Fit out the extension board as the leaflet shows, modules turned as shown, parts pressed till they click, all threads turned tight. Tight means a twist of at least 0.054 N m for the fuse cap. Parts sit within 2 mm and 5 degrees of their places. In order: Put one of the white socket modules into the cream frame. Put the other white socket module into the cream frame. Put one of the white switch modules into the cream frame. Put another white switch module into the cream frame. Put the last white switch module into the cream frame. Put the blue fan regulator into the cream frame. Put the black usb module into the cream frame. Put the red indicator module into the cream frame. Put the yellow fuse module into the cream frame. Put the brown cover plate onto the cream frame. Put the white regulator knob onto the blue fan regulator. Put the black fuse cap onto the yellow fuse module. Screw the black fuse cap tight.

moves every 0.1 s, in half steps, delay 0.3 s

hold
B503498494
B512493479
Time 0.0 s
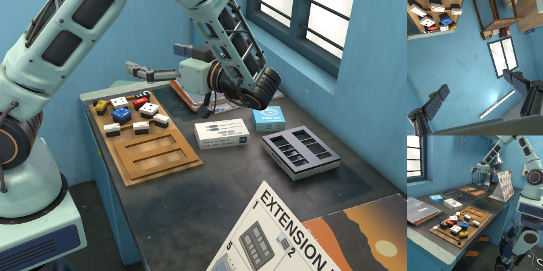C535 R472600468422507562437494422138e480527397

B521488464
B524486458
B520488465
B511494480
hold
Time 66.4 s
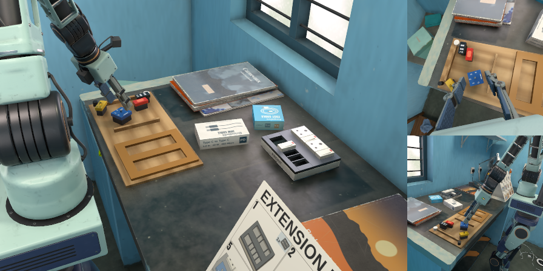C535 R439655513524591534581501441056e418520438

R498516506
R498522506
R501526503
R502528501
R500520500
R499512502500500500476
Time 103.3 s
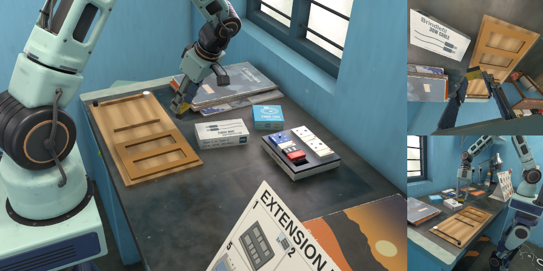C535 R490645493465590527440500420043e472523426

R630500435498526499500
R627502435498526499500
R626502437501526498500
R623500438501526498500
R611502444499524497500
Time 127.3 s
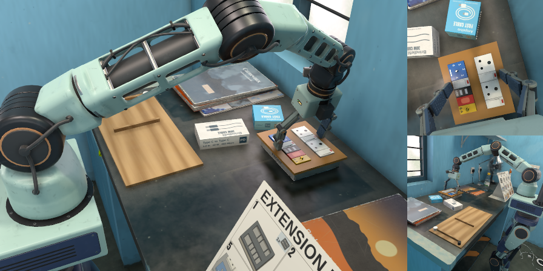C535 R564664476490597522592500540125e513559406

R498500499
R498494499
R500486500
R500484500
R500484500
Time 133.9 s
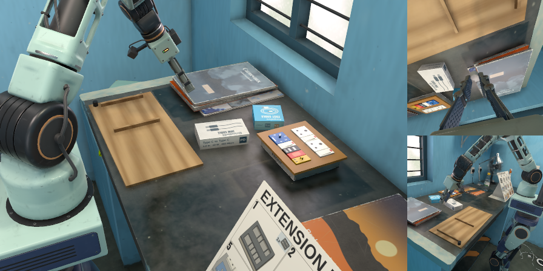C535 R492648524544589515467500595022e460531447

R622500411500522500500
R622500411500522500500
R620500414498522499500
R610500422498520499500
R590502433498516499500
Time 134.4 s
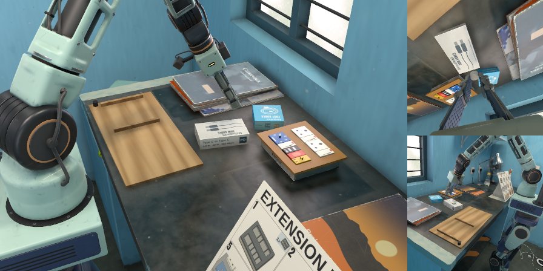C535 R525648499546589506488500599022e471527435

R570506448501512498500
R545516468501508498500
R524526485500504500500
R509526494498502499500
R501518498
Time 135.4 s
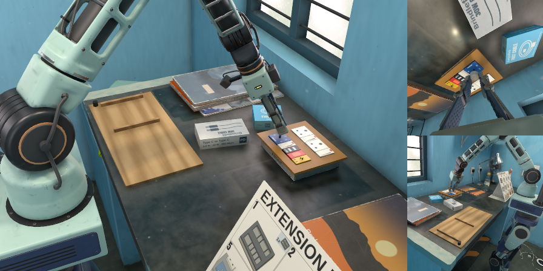C535 R552654480547588497505500600022e483532429

R502502501
R503504502
R502508501
R500510500
R500510500
R500512500
R500512500
R500512500
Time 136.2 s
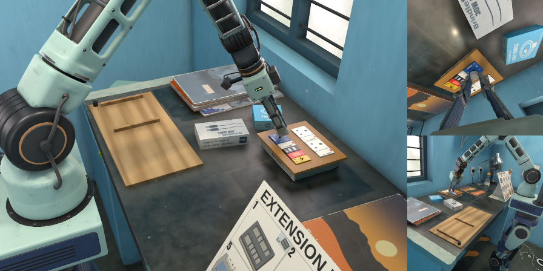C535 R552656480546589498505500600022e483533430

R500512500
R500510500
R500514500
R500518500
R500524500
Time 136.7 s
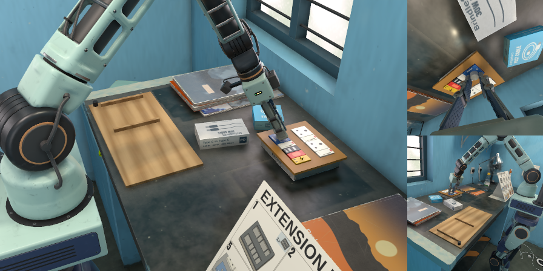C535 R552658480547588498505500600022e484534432

R500528500
R502502501500500500500
R502502501501500503500
hold
R502502501500500500500
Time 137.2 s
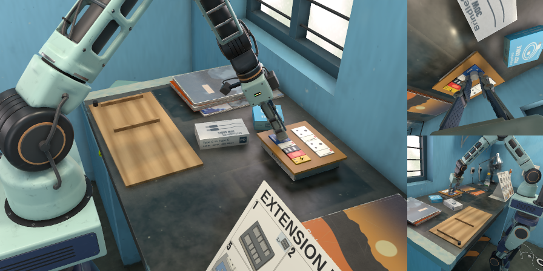C535 R552659480548588498505500600022e483534432

hold
hold
R502502501500500500510
R500502500
hold
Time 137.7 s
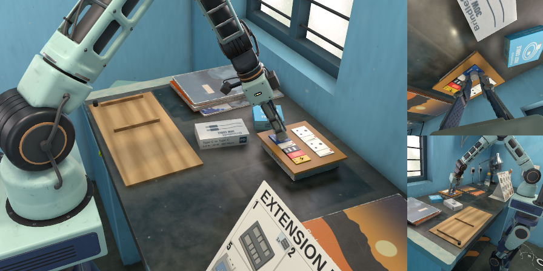C535 R552659480547588497505500600022e484534432

hold
hold
R500492500
R500482500
R500470500502500501500
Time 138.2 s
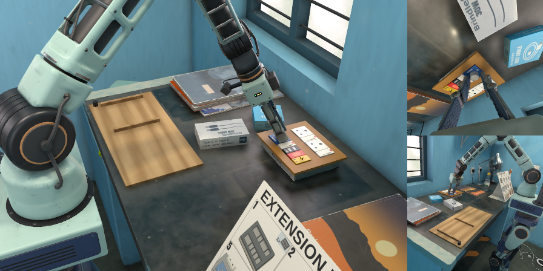C535 R552659480547588497505500600032e484534432

R498462499
R491466503499500502500
R476476511501500503500
R455490521501502506500
R430496530500504507500
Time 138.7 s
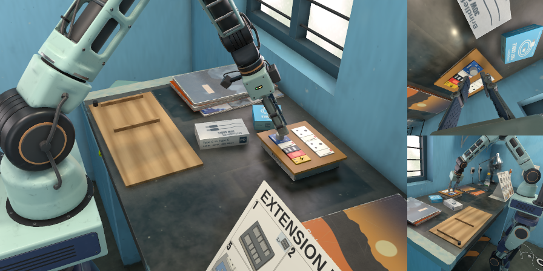C535 R552652480547589498505500600032e482530428

R402500543501504510500
R381500548502504511500
R369500552503504514500
R367500556502504516497
R366500557502506516500
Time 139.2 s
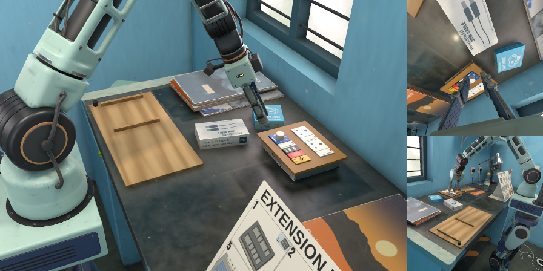C535 R537650487542591498507499600032e477528430

R363500558502506516500
R364500556502504516500
R366500557503504514500
R366500557503506514500
R364500556500506514500
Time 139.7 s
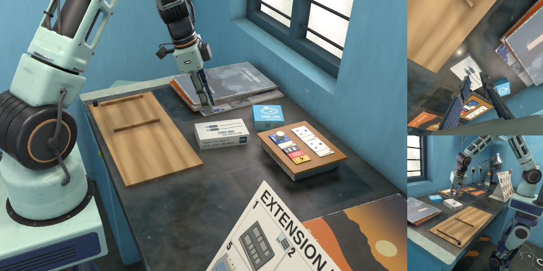C535 R500650502530595499512498599029e468527436

R364500556502504516500
R365500555502504516497
R365500555502506516500
R364500556503506514500
R371502553501506513500
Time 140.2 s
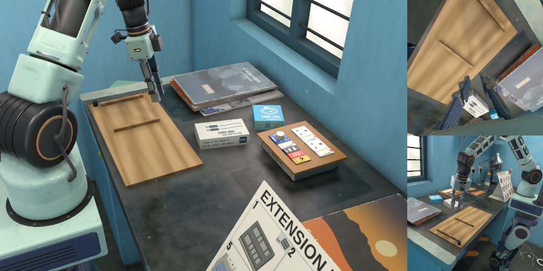C535 R460649519516599499517498599029e458532449

R377502551501504513500
R398508545502502511500
R420518533503502509500
R448530521503502507500
R472538513501502506500
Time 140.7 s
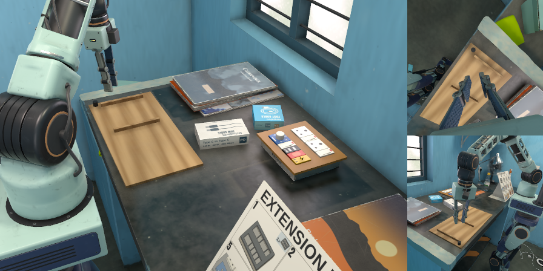C535 R428650532505600499522500598026e449540459

R488536507
R499526502
R501512498
hold
R500502500
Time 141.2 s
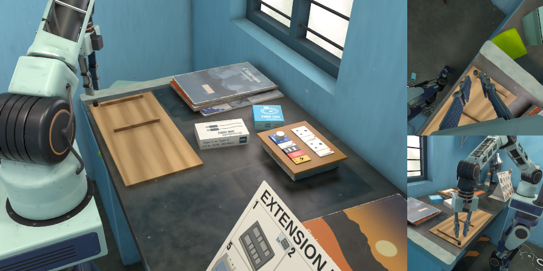C535 R415657538500600499523501597026e444548465

hold
R500500500
hold
R500500500
R502504501
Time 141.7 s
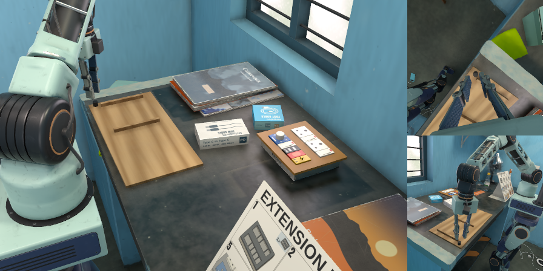C535 R415659538500600500523500597026e444549465

R502512501
R502522501
R502530501
R500532500
R500528500
R500520500
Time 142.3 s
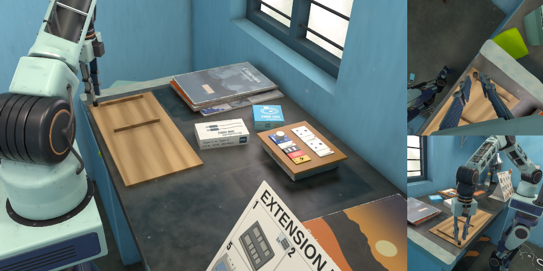C535 R416663538500600500523500597026e444551467

R500512500501500498482
hold
R500500500500500500500
hold
R500500500
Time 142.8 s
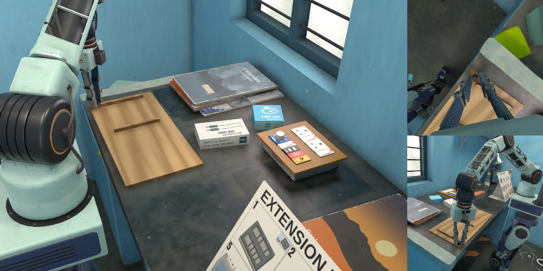C535 R416668538500600500523500597019e444553468

hold
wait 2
R500492500
R500482500
R500462500
R503446499
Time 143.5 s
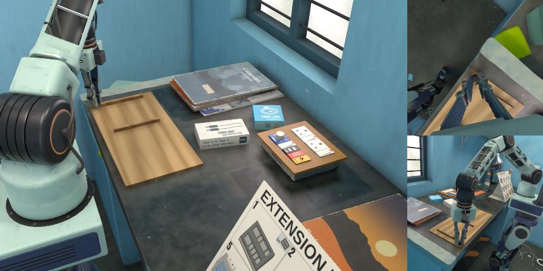C535 R416668538500600500523500597015e444554468

R509436494
R519438489
R540448479
R562462469499502502500
R586478454499504502500
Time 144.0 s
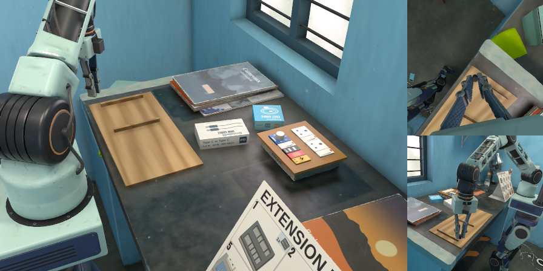C535 R416657537500600500523500597015e445547464

R603492443498504499500
R614500437498504499500
R621500434
R626500433498504499500
R624500433
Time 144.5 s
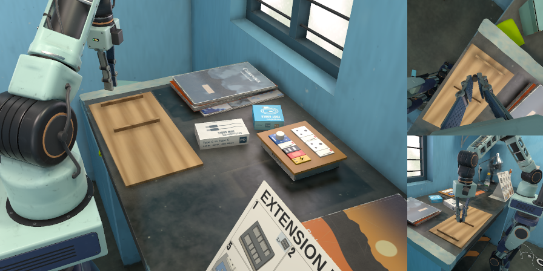C535 R435648527500600501525500597015e455536453

R625500432498504499500
R624500433500504500500
R624500433500504500500
R624500433498504499500
R625500432498504499500
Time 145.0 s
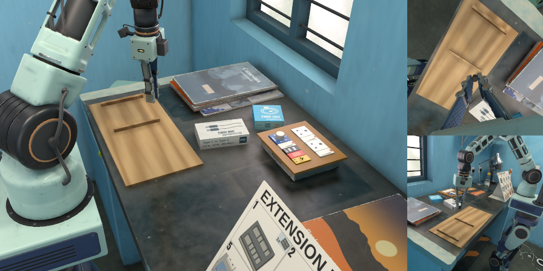C535 R471648507500600500529500596015e472527434

R622500432498504499500
R622500432498504499500
R624500433
R624502433500504500500
R624500433
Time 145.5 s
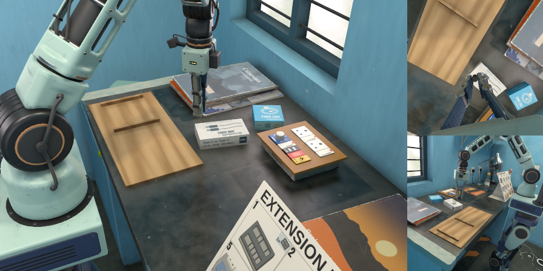C535 R505648488500600500532500595015e483527420

R625500432499504497500
R624500433499504497500
R613502438501504498500
R603502443
R583504454498502499500
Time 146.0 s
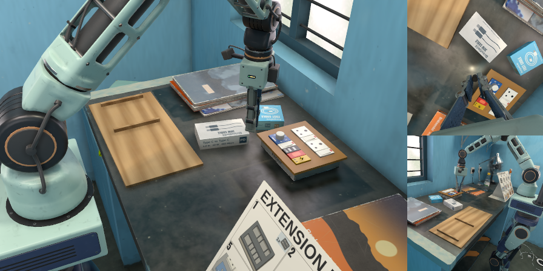C535 R535648472499600500535500594015e493532411

R563510467498502499500
R537518481499502497500
R518524491
R507522497
R503518499
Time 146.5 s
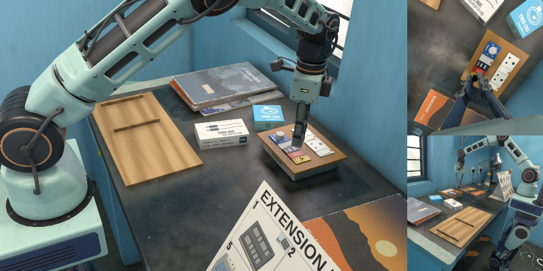C535 R561650457499600500538501593015e503542405

R500508500
hold
hold
R500502500
R500504500
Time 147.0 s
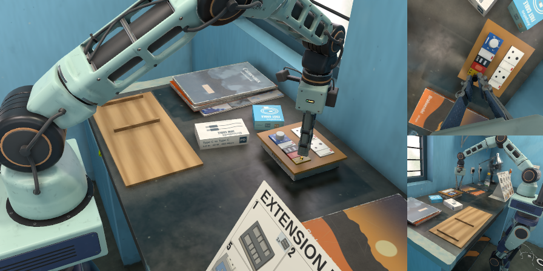C535 R563654456500600500538500593015e505543405

R499506502
R499508502
R500512500
R500512500
R500512500
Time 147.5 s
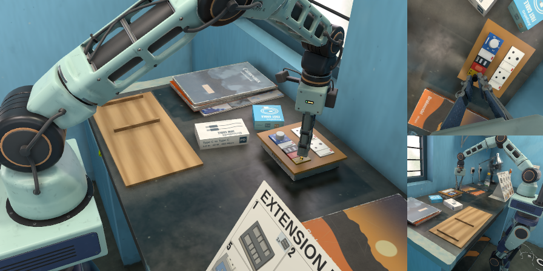C535 R563655457500600500538500593015e505544406

R500512500
R500512500
R500510500
R500512500
R500518500
